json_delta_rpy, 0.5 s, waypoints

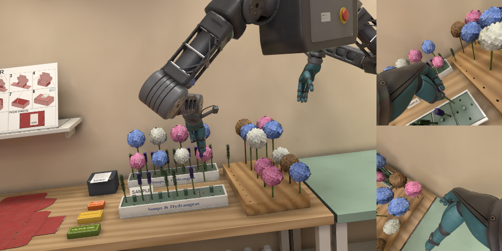R 250 -395 340, -25 49 -83, 77 -43 -48, 96, tips 15 -12 123, 21 106 124, 4 106 125, -13 107 122. L 392 123 213, -6 -2 -100, -77 64 3, 5, tips 14 -37 125, 24 -55 125, 6 -60 126, -10 -41 62. Base. Camera -635 1067 617, 74 -64 -21, -67 -74 -11

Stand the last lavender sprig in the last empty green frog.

{"right": {"position": {"x": 0.1, "y": -0.1, "z": -0.1}}, "left": {"position": {"x": -2.9, "y": 15.0, "z": -12.9}, "rotation": {"roll": -0.2, "pitch": 0.5, "yaw": -1.0}, "grip": 0.00, "thumb": {"thumb_x": -0.8, "thumb_y": -3.2, "thumb_z": -1.0}, "index": {"index_x": 0.0, "index_y": 0.1, "index_z": 0.0}, "middle": {"middle_x": -0.1, "middle_y": 3.6, "middle_z": -1.3}, "ring": {"ring_x": 0.0, "ring_y": 0.0, "ring_z": -0.1}}, "base": {"forward": -0.1, "left": -0.1, "turn_left": 0.0}}
